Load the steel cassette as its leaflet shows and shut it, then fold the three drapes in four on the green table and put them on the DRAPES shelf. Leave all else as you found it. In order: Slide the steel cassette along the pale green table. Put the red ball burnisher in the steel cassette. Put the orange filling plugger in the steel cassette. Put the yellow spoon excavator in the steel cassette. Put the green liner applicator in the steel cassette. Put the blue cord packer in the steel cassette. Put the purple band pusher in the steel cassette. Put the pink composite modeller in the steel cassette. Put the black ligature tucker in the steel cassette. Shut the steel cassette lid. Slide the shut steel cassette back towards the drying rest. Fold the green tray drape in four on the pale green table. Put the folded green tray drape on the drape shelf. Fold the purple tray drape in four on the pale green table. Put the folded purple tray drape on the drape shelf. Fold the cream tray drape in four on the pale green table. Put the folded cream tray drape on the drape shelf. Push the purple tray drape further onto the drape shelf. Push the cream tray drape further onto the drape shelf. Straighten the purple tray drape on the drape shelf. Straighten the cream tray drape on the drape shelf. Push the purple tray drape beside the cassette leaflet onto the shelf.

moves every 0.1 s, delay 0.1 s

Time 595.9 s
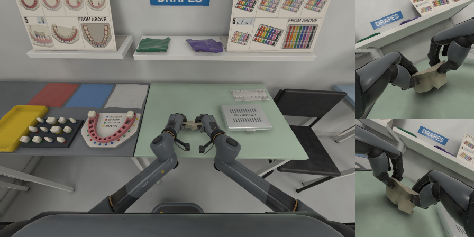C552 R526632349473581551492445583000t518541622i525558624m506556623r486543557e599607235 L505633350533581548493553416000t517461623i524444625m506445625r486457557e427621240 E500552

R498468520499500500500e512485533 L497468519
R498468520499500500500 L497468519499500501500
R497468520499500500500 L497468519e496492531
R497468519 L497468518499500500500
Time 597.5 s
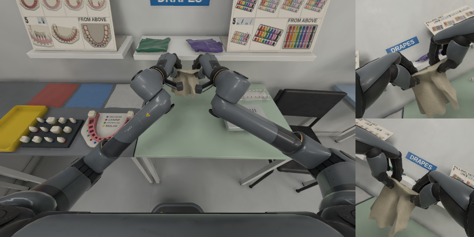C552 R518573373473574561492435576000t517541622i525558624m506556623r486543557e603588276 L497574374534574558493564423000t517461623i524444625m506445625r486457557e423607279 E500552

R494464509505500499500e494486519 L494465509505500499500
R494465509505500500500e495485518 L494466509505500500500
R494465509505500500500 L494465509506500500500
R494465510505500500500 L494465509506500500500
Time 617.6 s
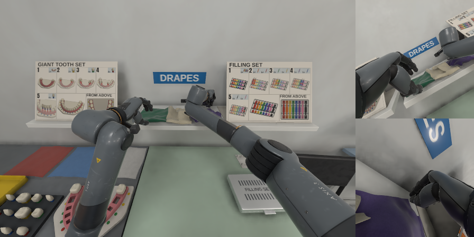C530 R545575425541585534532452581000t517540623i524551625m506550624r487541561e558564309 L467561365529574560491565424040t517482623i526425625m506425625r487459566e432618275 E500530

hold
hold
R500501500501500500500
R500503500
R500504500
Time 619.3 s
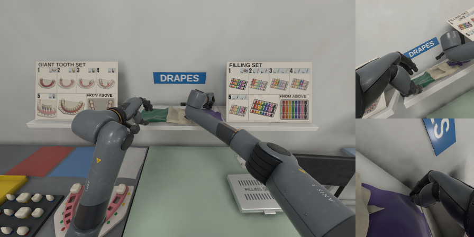C530 R545579425541584534532451581000t516542623i524552624m506549623r487541561e559566309 L467561365529574560491565424040t517482623i526425625m506425625r487459566e432618275 E500530

Rr500501498
Rr500501498
hold
hold
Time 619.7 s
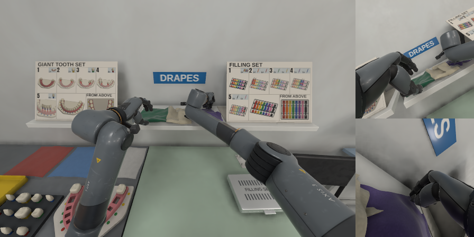C530 R545579425541584534532451581000t516542623i524551624m506548624r486543557e558566308 L467561365529574560491565424040t517482623i526425625m506425625r487459566e432618275 E500530

R500501500
hold
R500501500
R501502499
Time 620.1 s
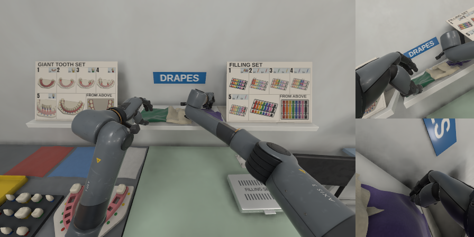C530 R545579425541584534532451581000t516543623i524551624m506548624r486543556e558566308 L467561365529574560491565424040t517482623i526425625m506425625r487459566e432618275 E500530

R503502498
R506502498
R507502498
R507502498
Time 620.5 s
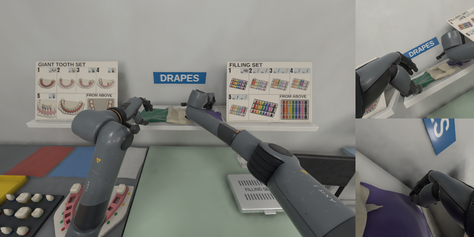C530 R546579424541584535532451581000t516543622i524552624m506549624r486543556e560567308 L467561365529574560491565424040t517482623i526425625m506425625r487459566e432618275 E500530

R506502498
R506502498
R506502498
R506502498
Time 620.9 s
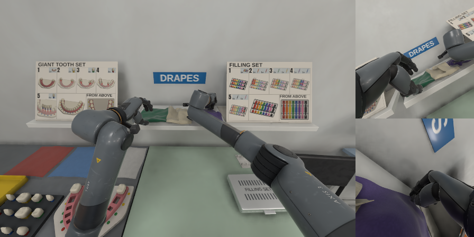C530 R548579424541584535532451581000t516543622i524552624m506549624r486543556e563568308 L467561365529574560491565424040t517482623i526425625m506425625r487459566e432618275 E500530

R504502499
hold
hold
hold
R503502499
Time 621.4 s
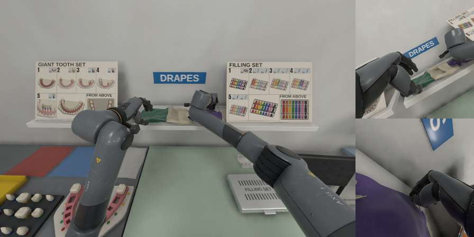C530 R549579423541584535532451581000t516543622i524552624m506549624r486543556e564568308 L467561365529574560491565424040t517482623i526425625m506425625r487459566e432618275 E500530

R506502498
R507502497
R507502497
R507502497
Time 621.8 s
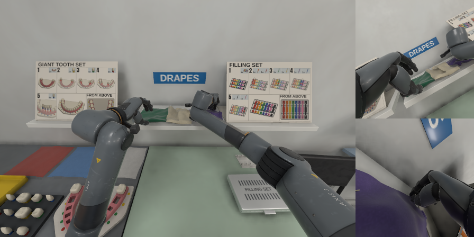C530 R551579422541584535532451581000t516543622i524552624m506549624r486543556e566569307 L467561365529574560491565424040t517482623i526425625m506425625r487459566e432618275 E500530

R506502498
R506502498
R506502497
R505502498
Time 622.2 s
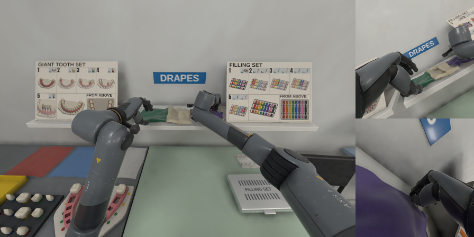C530 R553579421541584535532451581000t516543622i524552624m506549624r486543556e569569306 L467561365529574560491565424040t517482623i526425625m506425625r487459566e432618275 E500530

hold
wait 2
R500500500
R500498500
R500495500
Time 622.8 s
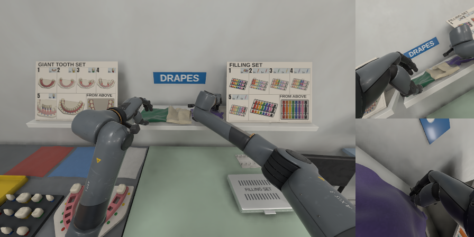C530 R553579420541584534532451581000t516543622i524552624m506549624r486543556e570570306 L467561365529574560491565424040t517482623i526425625m506425625r487459566e432618275 E500530

R498490500
R495485499
R490484497
R485484496
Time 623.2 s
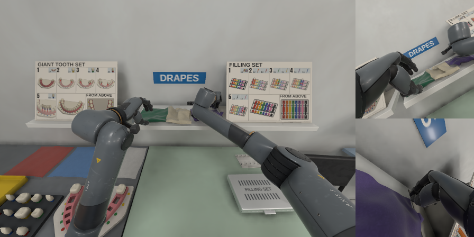C530 R552575420541584534532451581000t516543622i524552624m506549624r486543556e569568306 L467561365529574560491565424040t517482623i526425625m506425625r487459566e432618275 E500530

R482485496t502510496i499493497m500496497r500500499
R482486495t501502499i500497499m500500499r500501498
R483486492499500499500t501500500i500499500m500501500r500500501
R484487488498501499500r500499503
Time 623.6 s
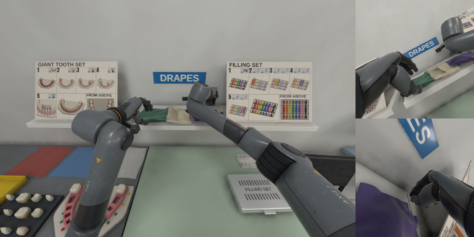C530 R545569418541584534532451581000t516542623i524552624m506549623r486543556e565565308 L467561365529574560491565424040t517482623i526425625m506425625r487459566e432618275 E500530

R485489486497501500500t500501499r500498504
R485489485496501500500r500498503
R485489484496501499500r500499502
R486490484496501499500r500500502
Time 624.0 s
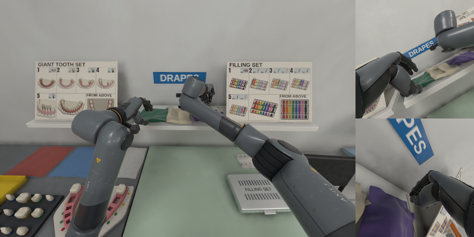C530 R539564413542586531533454583000t517541623i524552625m506550624r487542559e562563308 L467561365529574560491565424040t517482623i526425625m506425625r487459566e432618275 E500530

R488492487496501500500
R490493489497501500500i500498499r500500501
R492494492498501499500
R495496494m500499500
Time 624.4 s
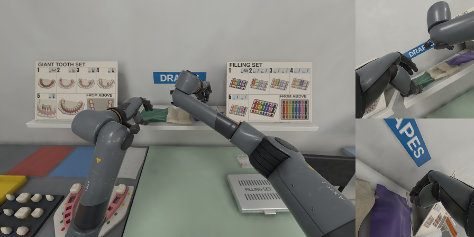C530 R533560406543587526534458584000t516540622i524552625m506550624r487542561e560562309 L467561365529574560491565424040t517482623i526425625m506425625r487459566e432618275 E500530

R497498497499500500500
hold
hold
Rt501503500
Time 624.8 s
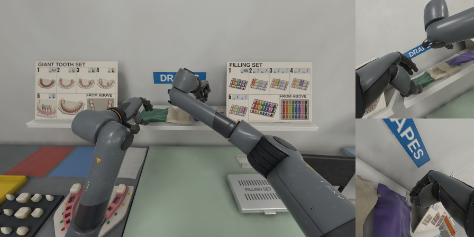C530 R532559405543587524534459585000t516540622i524552624m506549624r487541561e559561309 L467561365529574560491565424040t517482623i526425625m506425625r487459566e432618275 E500530

hold
R498501500500498501500e505497500
R495501501501496502500i500498499e507499499
R491501501501493504500e504504500
R488503502501491505500e505507499
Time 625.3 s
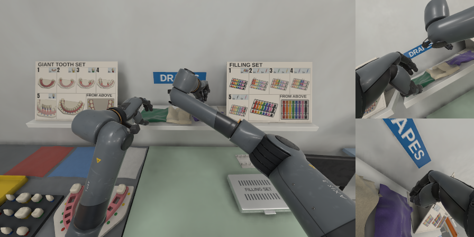C530 R531559405541587526532459586000t517541623i524552625m506549624r487541561e560561309 L467561365529574560491565424040t517482623i526425625m506425625r487459566e432618275 E500530

R485504503502488507500
R483504504502486508500
R482504504502486508500
R481505504503486508500
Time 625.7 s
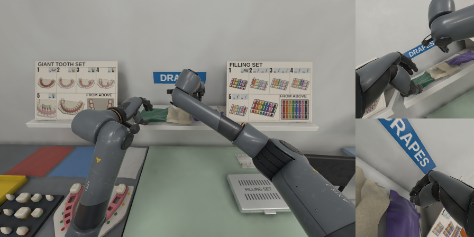C530 R524561407528590534520460589000t517541623i524552624m506549624r487541561e563564308 L467561365529574560491565424040t517482623i526425625m506425625r487459566e432617275 E500530

R482508506503486508500
R482511508502486507500
R485512509502488506500
R488511509502491505500
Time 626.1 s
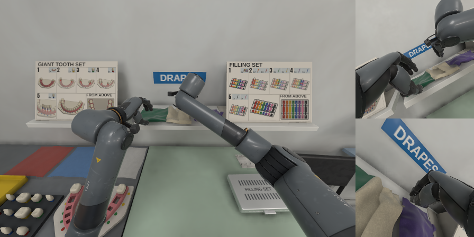C530 R515564410510591541506458591000t517541623i524552624m506549624r487541561e566569307 L467561365529574560491565424040t517482623i526425625m506425625r487459566e432617275 E500530

R492509507501494504500
R494505504501495503500
R497503502
hold
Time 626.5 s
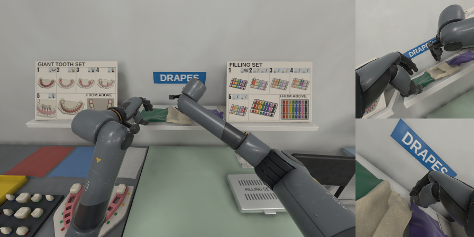C530 R510568413500590544499456590000t517541623i524552624m506549624r487541561e566571306 L467561365529574560491565424040t517482623i526425625m506425625r487459566e432617275 E500530

R500500500
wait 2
R500502499
R500504499
R501506499
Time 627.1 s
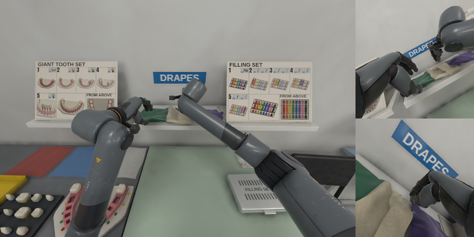C530 R510568413499590544498456590000t517541623i524552624m506549624r487541561e566572306 L467561365529574560491565424040t517482623i526425625m506425625r487459566e432617275 E500530

R500506499
R500505499
R499505498
R500506498
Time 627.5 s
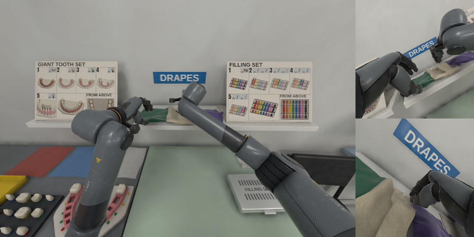C530 R510571413499590544498456590000t517541623i524552624m506549624r487541561e566573306 L467561365529574560491565424040t517482623i526425625m506425625r487459566e432617275 E500530

R501506499
R501505500t501506498i500496499m500497499
R500504500t501512496i499493498m500495497
R499504500t502515494i499491497m500493496r500501498
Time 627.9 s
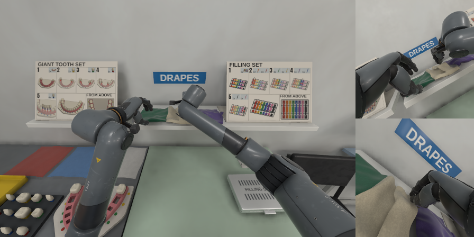C530 R510573413499590544498456590000t517541623i524552624m506549624r487541561e567575305 L467561365529574560491565424040t517482623i526425625m506425625r487459566e432617275 E500530

R499504500r500500497
R500504501i499491496r500501497
R500503501r500501498
R500503501r500501498
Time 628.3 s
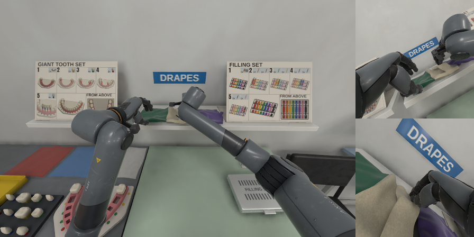C530 R510575413499590544498456590000t517543622i524552625m506548623r487542558e567576305 L467561365529574560491565424040t517482623i526425625m506425625r487459566e432617275 E500530

R500504501
R500504501
R500503501
R501503501
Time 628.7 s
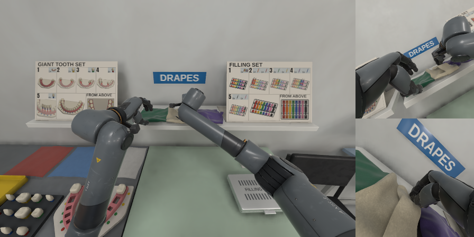C530 R510576413499590544498456590000t517543622i524551624m506548623r486543557e566576305 L467561365529574560491565424040t517482623i526425625m506425625r487459566e432617275 E500530

R500503501
R500503501
R500503501
R500504501
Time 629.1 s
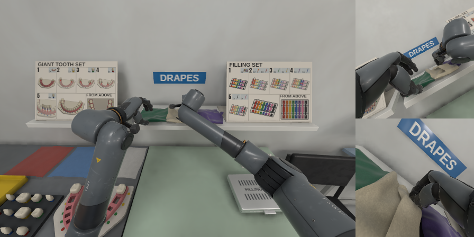C530 R510578414499590544498456590000t517543622i524552625m506548623r486543557e566577305 L467561365529574560491565424040t517482623i526425625m506425625r487459566e432617275 E500530

R500500500
Rt502513495
hold
hold
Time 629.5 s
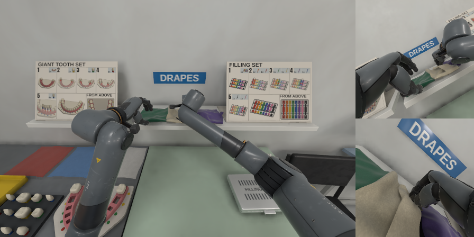C530 R510578414499590544498456590000t517543622i524552625m506548623r486543557e566577305 L467561365529574560491565424040t517482623i526425625m506425625r487459566e432617275 E500530

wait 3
R500501500
hold
hold
R500502500
R500502502
R500501504
R500502506
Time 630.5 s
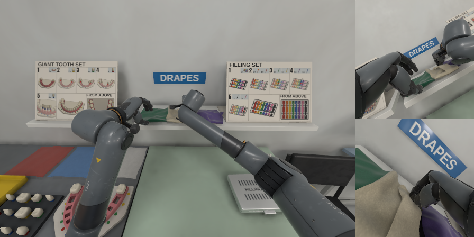C530 R510578414499590544498456590000t517543622i524552625m506548623r486543557e566577305 L467561365529574560491565424040t517482623i526425625m506425625r487459566e432617275 E500530

R500502506
R500501506
R500501506
R500501506
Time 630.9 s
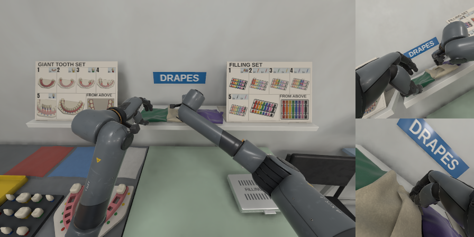C530 R510578417499590544498456590000t517543622i524552625m506548623r486543557e564576306 L467561365529574560491565424040t517482623i526425625m506425625r487459566e432617275 E500530

R500501506
R500501506
R500501506
R500501504
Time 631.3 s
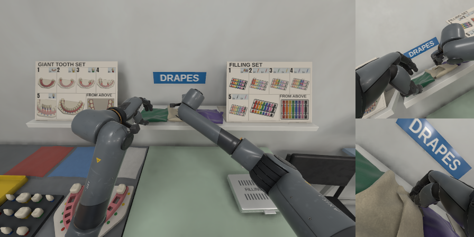C530 R510579419499590544498456590000t517543622i524552625m506548623r486543557e563575306 L467561365529574560491565424040t517482623i526425625m506425625r487459566e432617275 E500530

hold
hold
hold
R500497500
R500493500
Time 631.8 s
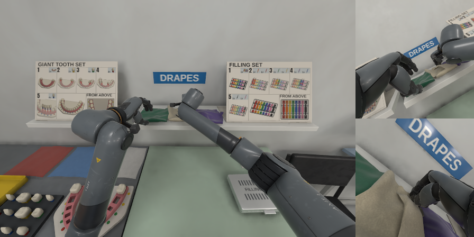C530 R510578420499590544498456590000t517543622i524552625m506548623r486543557e562574306 L467561365529574560491565424040t517482623i526425625m506425625r487459566e432617275 E500530

R500488500
R501484498
R504481492
R507480488
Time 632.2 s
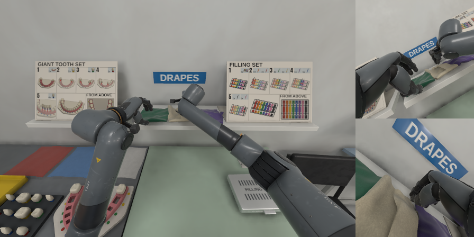C530 R511573419499590544498456590000t516543622i524552625m506548623r486543557e562572307 L467561365529574560491565424040t517482623i526425625m506425625r487459566e432617275 E500530

R509482485
R509483484t502510496i499492497m500496498r500501499
R509484484499499500500t501502499i500497499m500501500r500501498
R508483483498499500500t500499500i500499500m500502501r500500499
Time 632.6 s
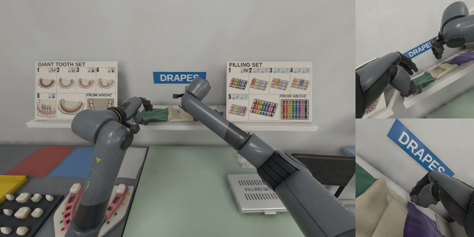C530 R514565412499590544498456590000t517543622i524552625m506548624r486543556e567572306 L467561365529574560491565424040t517482623i526425625m506425625r487459566e432617275 E500530

R507483482495499500500t500498500i500501500m500504501r500499502
R507483482494498500500t500497500i500503500m500505501r500499506
R507484483494497499500t500492500i501512501m500510500r500498508
R507485482493497499500t500496501i500505500m500505500
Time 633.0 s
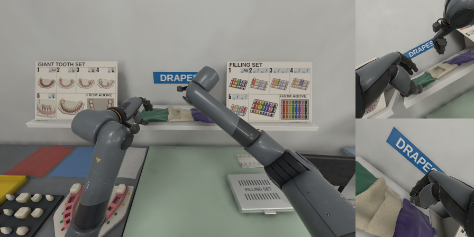C530 R518558405498592538496461592000t516539623i524554625m506553625r487542559e572570305 L467561365529574560491565424040t517482623i526425625m506425625r487459566e432617275 E500530

R507484482493497500500t500492501i501507500m500508500r500499505e509487500
R506484482493497500500t500496500i500502499m500504500r500499504e508487500
R507486485494498499500t500495500i500505499m500506500e503490501
R505489488495498499500t500499500i500501500m500502500
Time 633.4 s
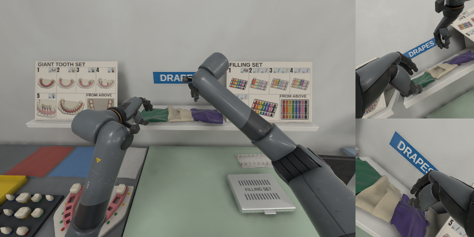C530 R520552396497596529491471595013t516532623i525562625m506561624r487540566e575566305 L467561365529574560491565424040t517482623i526425625m506425625r487459566e432617275 E500530

R503491491496498500500t500497500i500503500m500503500
R502494493497499500500
R502497496
hold
